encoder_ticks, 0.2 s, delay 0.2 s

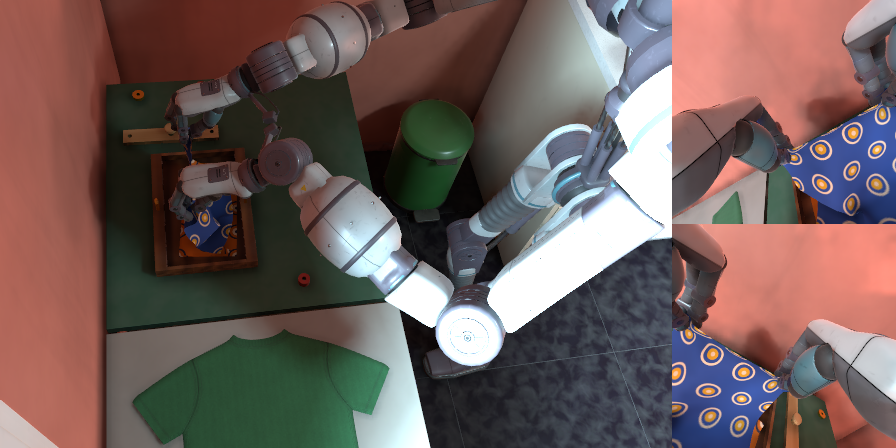R joints 37 34 -37 99 7 -55 44, 780 -204 173, 34 1 -94, 94 0 34, 0, tips 18 50 152, 30 59 154, 3 60 154. L joints 45 17 -50 93 -6 -67 55, 780 -19 174, 34 0 -94, -94 0 -34, 0, tips 20 -51 153, 31 -63 155, 6 -60 154. Torso joints 560. Base. Camera 724 698 1349, -17 -48 -86, -98 16 11
2463,2439,1629,3173,2133,1421,2553,0,18,50,152,30,59,154,3,60,154,2555,2240,1476,3107,1974,1283,2669,0,20,-51,153,31,-63,155,6,-60,154,560,0,0,2048

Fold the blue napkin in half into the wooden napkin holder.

2480,2409,1620,3092,2122,1473,2545,0,26,85,136,28,36,142,7,49,148,2566,2221,1473,3024,1966,1345,2677,0,26,-87,134,28,-36,142,7,-48,147,560,0,0,2048
